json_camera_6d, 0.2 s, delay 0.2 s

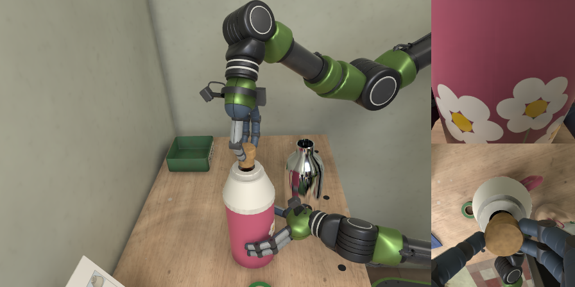R 61 9 651, 12 83 54, 36 -54 76, 32, tips 0 -25 144, 12 24 146, -12 23 146. L 90 209 781, -95 20 23, 8 -55 83, 104, tips 0 59 146, 12 -62 147, -12 -62 147. Camera 686, -11 -83 -54
{"right": {"position": [0.061, 0.009, 0.651], "rotation": [-0.925, -0.105, 0.364, 0.360, -0.542, 0.759], "gripper": 0.032, "thumb": [0.000, -0.025, 0.144], "index": [0.012, 0.024, 0.146], "middle": [-0.012, 0.023, 0.146]}, "left": {"position": [0.090, 0.209, 0.781], "rotation": [-0.287, -0.812, -0.509, 0.084, -0.550, 0.831], "gripper": 0.104, "thumb": [0.000, 0.059, 0.146], "index": [0.012, -0.062, 0.147], "middle": [-0.012, -0.062, 0.147]}}

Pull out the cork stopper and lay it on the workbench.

{"right": {"position": [0.060, 0.001, 0.647], "rotation": [-0.925, -0.104, 0.364, 0.360, -0.542, 0.759], "gripper": 0.017, "thumb": [0.000, 0.010, 0.126], "index": [0.012, -0.006, 0.133], "middle": [-0.012, -0.006, 0.134]}, "left": {"position": [0.091, 0.210, 0.781], "rotation": [-0.289, -0.811, -0.509, 0.084, -0.551, 0.830], "gripper": 0.090, "thumb": [0.000, 0.014, 0.142], "index": [0.012, -0.024, 0.146], "middle": [-0.012, -0.024, 0.146]}}
